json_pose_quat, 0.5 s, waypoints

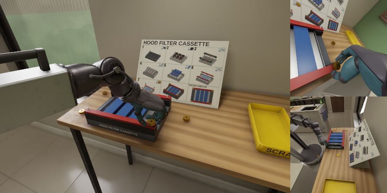R 586 -463 85, 1 0 -100, 40 -92 0, 32, tips 15 24 122, 24 72 123, 7 71 123, -9 31 76, -18 31 68. Base. Camera 171 -512 425, 85 13 -50, 12 -99 -6
{"arm": {"position": [0.586, -0.463, 0.085], "rotation": [0.001, -0.979, -0.202, -0.006], "gripper": 0.032, "thumb": [0.015, 0.024, 0.122], "index": [0.024, 0.072, 0.123], "middle": [0.007, 0.071, 0.123], "ring": [-0.009, 0.031, 0.076], "little": [-0.018, 0.031, 0.068]}, "base": [0.000, 0.000, 0.000]}

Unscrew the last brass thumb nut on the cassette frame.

{"arm": {"position": [0.587, -0.463, 0.085], "rotation": [-0.003, -0.947, 0.321, -0.004], "thumb": [0.015, 0.025, 0.122], "index": [0.024, 0.071, 0.123], "ring": [-0.008, 0.032, 0.078], "little": [-0.018, 0.032, 0.070]}}
